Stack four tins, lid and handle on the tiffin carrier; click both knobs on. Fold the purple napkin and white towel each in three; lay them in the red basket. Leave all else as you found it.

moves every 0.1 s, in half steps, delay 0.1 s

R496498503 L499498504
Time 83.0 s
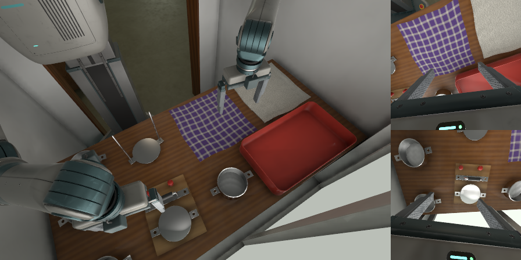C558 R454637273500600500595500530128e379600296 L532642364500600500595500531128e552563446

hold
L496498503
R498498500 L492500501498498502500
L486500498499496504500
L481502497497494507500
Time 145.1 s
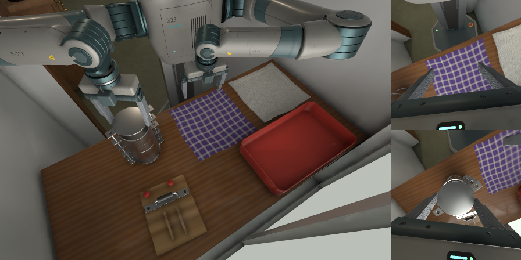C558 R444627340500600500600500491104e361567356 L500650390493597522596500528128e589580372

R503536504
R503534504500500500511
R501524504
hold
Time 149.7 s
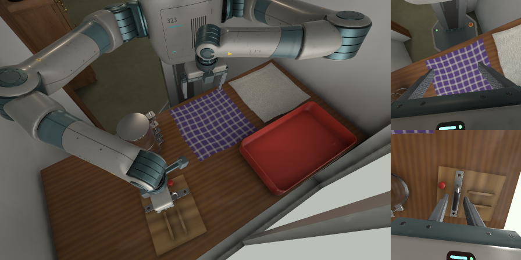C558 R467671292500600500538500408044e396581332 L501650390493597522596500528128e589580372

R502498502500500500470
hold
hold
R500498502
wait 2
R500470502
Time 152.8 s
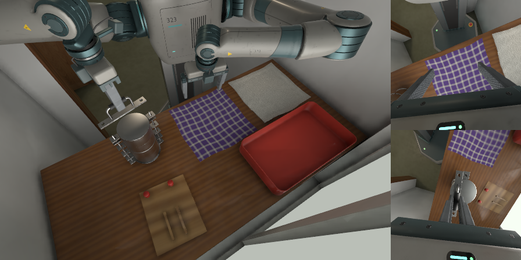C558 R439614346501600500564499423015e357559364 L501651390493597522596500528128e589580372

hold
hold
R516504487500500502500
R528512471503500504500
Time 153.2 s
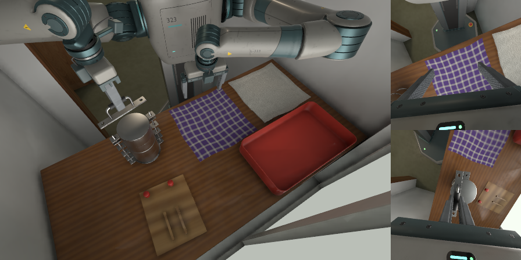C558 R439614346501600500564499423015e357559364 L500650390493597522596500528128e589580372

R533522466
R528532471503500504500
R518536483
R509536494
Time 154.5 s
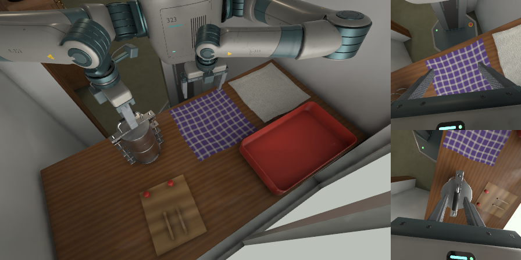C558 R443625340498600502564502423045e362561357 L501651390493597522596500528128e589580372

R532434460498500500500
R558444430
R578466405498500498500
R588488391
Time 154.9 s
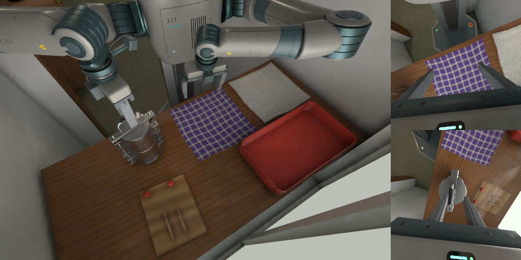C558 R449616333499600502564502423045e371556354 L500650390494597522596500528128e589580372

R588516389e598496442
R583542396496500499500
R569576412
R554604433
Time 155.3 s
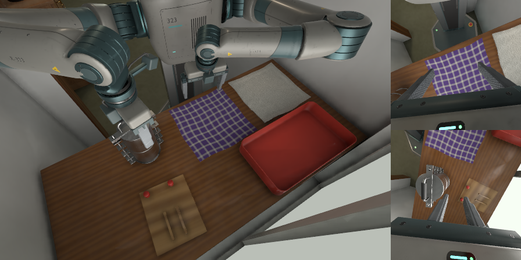C558 R462619316499600502563502423045e385556345 L501651390494597522596500528128e589580372

R536628456496500499500
R522640472e520566462
R514646484e513568468
R510642488e515568469
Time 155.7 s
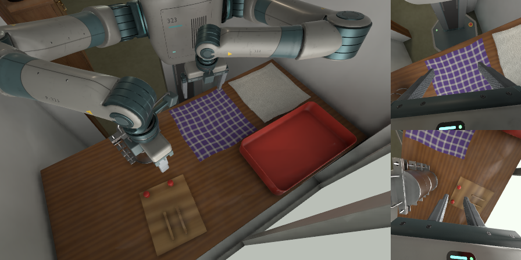C558 R468636308499600501563501423045e390563340 L501651390493597522596500528128e589580372

R509626493e514564473
R507600495e513550480
R506564497
hold
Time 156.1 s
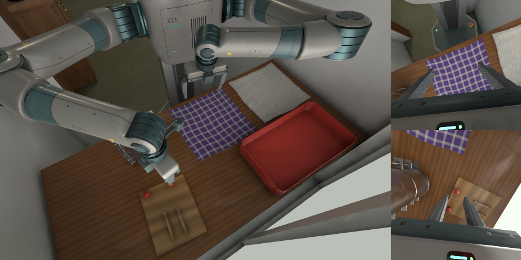C558 R469659306499600500563501423045e392574335 L501651390493597522596500528128e589580372

hold
hold
hold
R500522502
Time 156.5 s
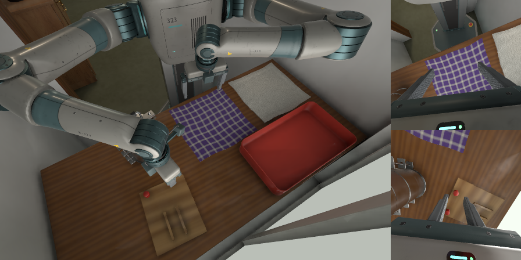C558 R470661306500600500563500423045e392575335 L501650390493597522596500528128e589580372

R500546502
R501572504
R503578504500500498500
R503572504
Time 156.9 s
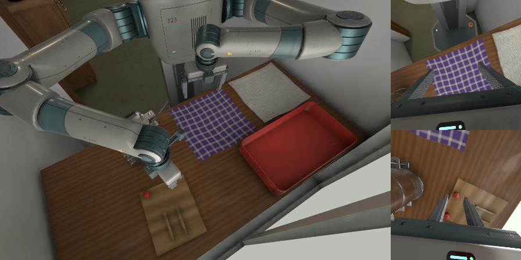C558 R470670306500600500563500423045e393580334 L501651390493597522596500528128e589580372

R502556502
R500534502500500500500
hold
hold
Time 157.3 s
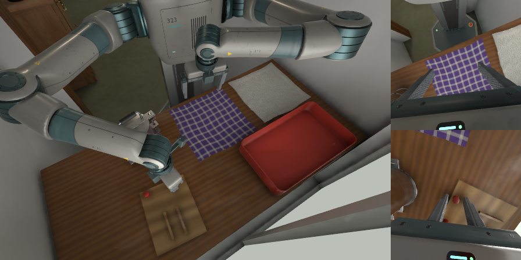C558 R470678306500600500563500423045e393584333 L501651390493597522596500528128e589580372

R500498502500500500460
R500498502500500500460
R500498502500500500460
hold
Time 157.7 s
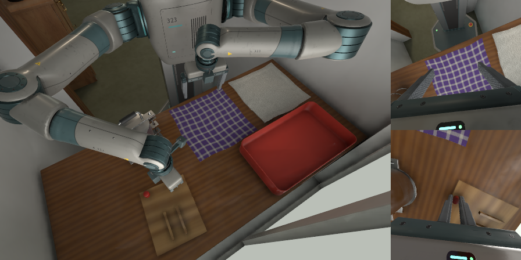C558 R470678306500600500563500423019e393585332 L501651390493597522596500528128e589580372

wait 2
R502472502e502484502
R500444502e499468506
R501408504e496454511
R499386506e492444515
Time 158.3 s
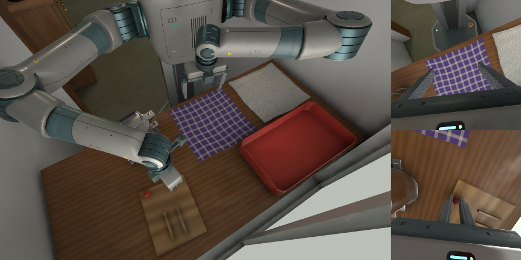C558 R470672306500600500563500423019e392580333 L501651390493597522596500528128e589580372

R500372510e493436519
R498366512
R496364515
R497362517
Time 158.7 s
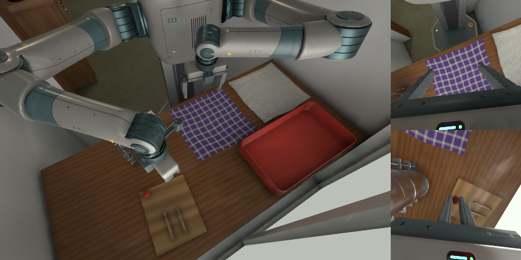C558 R469651307501600500563500423019e390570337 L501651390493597522596500528128e589580372

R495364519
R494366523e496438527
R489372536
R484380555
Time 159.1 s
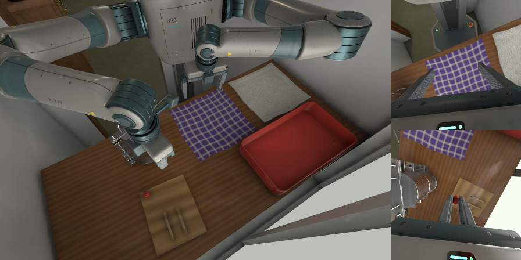C558 R468633310501600500563500423019e389563340 L501651390493597522596500528128e589580372

R474402581
R465428601
R460456616e446476541
R457478624e444482541
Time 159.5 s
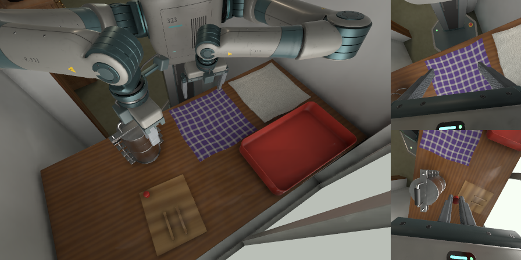C558 R463617324501600499563499423019e381554348 L501650390493597522596500528128e589580372

R457492626e446488541
R460498622
R468500604
R474500581
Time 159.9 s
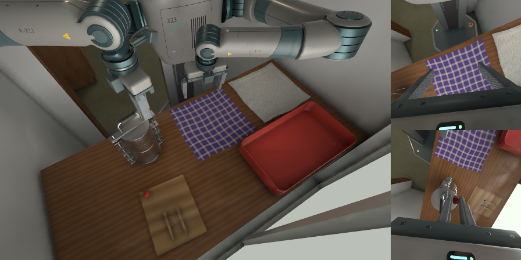C558 R457616343501600499564499423019e373552355 L501651390493597522596500528128e589581372

R484500551
hold
hold
hold
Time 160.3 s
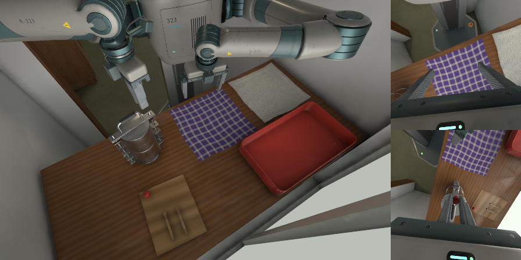C558 R455616349500600500563500423019e370552357 L501651390493597522596500528128e589581372

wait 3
R507516507
R512536510
R514550512
R512552512
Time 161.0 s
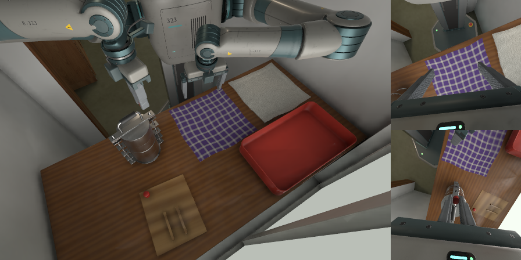C558 R455618349500600500563500423019e371553356 L501650390493597522596500528128e589581372

R509546509
R505538507
R503532504
R503528504
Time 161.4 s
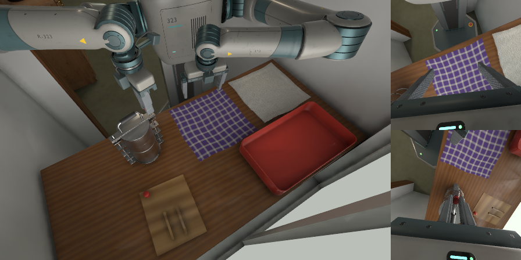C558 R457627351500600500563500423019e372556353 L501650390493597522596500528128e589581372

R502526502
R503526504e503506493
R501526504
R500524502
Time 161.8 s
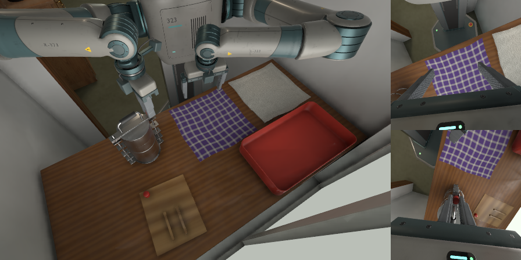C558 R457631351500600500563500423019e372557352 L501650390493597522596500528128e589580372

R500524502
hold
R500518502500500500500
R500518502
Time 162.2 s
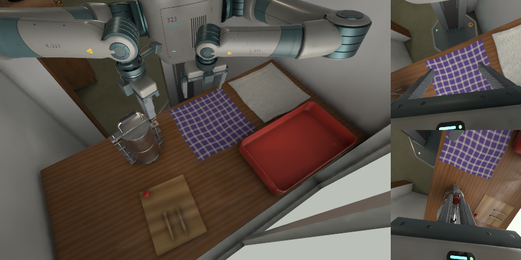C558 R457632351500600500563500423019e372557352 L501651390493597522596500528128e589581372

hold
hold
R498508502
R498500502500500500526
R498498502
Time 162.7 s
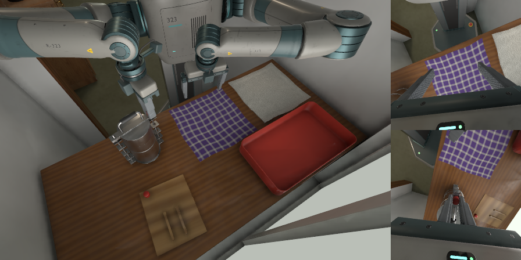C558 R457632351500600500564499423023e372557352 L501651390493597522596500528128e589581372

hold
hold
R503490504
R502470502
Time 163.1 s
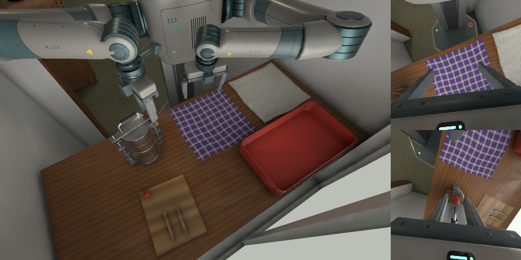C558 R456632351500600500564499423045e372557352 L501650390493597522596500528128e589580372

R502444498
R499414484
R497402466
R493420430
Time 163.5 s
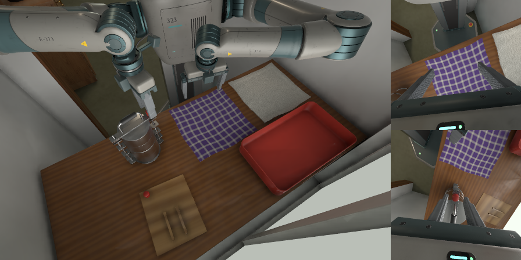C558 R456623349501600500563499423045e371554355 L501650390493597522596500528128e589580372

R488452399e507502493
R484480373500500502500e511514482
R482494363e517518477
R480500361
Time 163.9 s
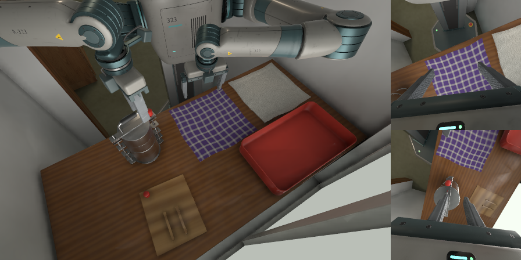C558 R454615333501600501564500423045e372555353 L501650390493597522596500528128e589580372

R480508363
R481528369
R483554379
R487586403e521544466
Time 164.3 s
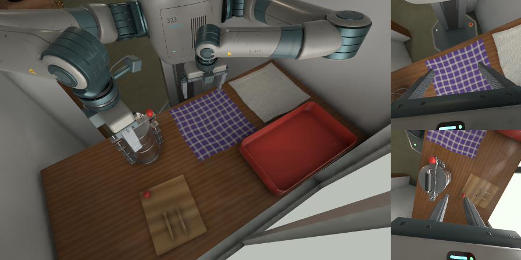C558 R451617312500600501564501423045e376559348 L501650390494597522596500528128e589580372

R491610429
R495628456
R498636474
R499638484
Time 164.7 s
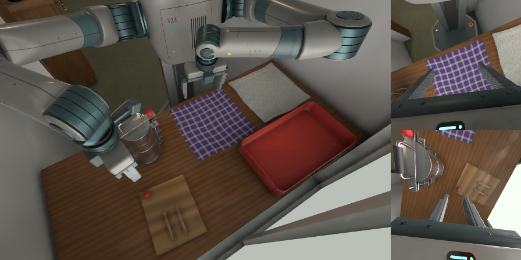C558 R450634300500600501563501423045e377568344 L501650390493597522596500528128e589580372

R500634486e501560480
R500618490e505552481
R499594492e506542485
R500560498498498500500e506528489
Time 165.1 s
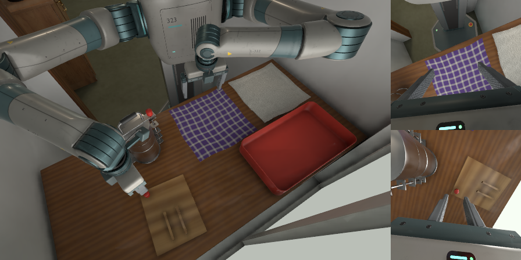C558 R449653297500600500563500423045e377575341 L501650390493597522596500528128e589580372

hold
hold
hold
hold
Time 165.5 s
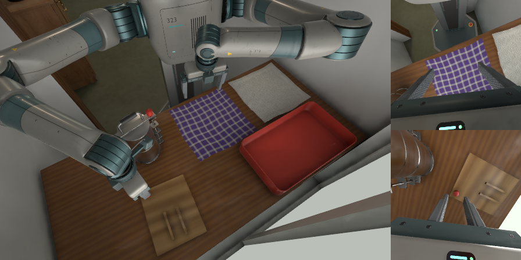C558 R449661297500600500564500423045e378578340 L501650390493597522596500528128e589580372

R500522500
R502546500500502500500
R500570500
R502578500
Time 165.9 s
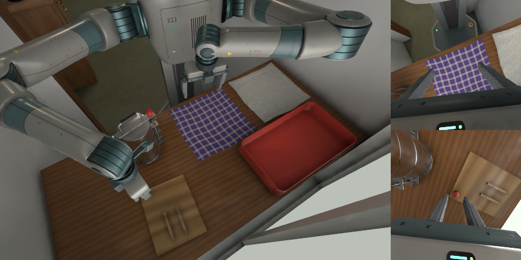C558 R449667296500600500564500423045e378581340 L501650390493597522596500528128e589580372

R502572502500500498500
R502556502
R502534502
hold
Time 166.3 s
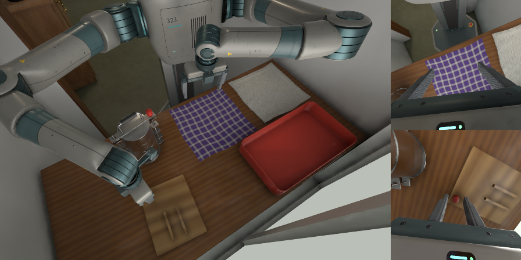C558 R449677296500600500564500423045e378587338 L501651390493597522596500528128e589580372

hold
R500498502500500500460
R501498504500500500460
R500498502500500500460
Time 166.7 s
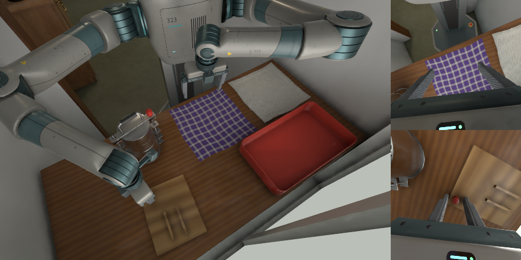C558 R449678296501600500564500423019e378587338 L501650390493597522596500528128e589580372

R500498502500500500481
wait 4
R501472504e504480501
R501442504
R503404504
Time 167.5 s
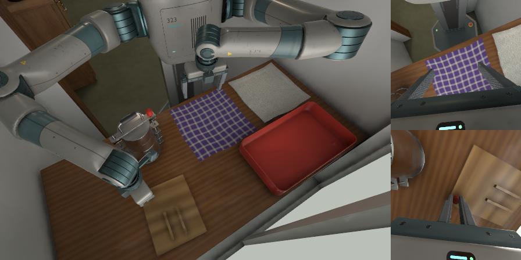C558 R449677296501600500564500423019e378585339 L501651390493597522596500528128e589580372

R501380506
R497366509
R494360511e499440516
R492360515e499438518
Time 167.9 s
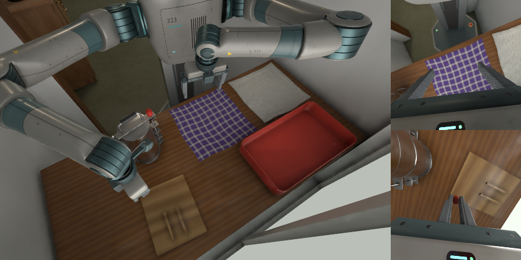C558 R449658297501600500564499423019e376577342 L501650390493597522596500528128e589580372

R492358515e499436520
R493358519
R489360522500500502500
R480368538
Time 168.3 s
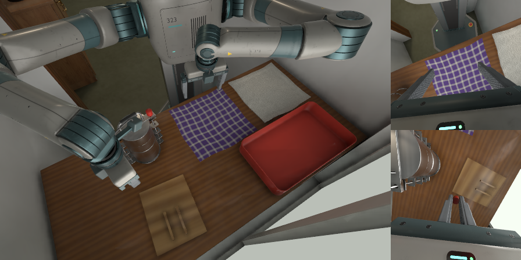C558 R448636299501600500564499423019e375567346 L501650390493597522596500528128e589580372

R466382556
R452410580e449470549
R439440599e432484557
R432468610
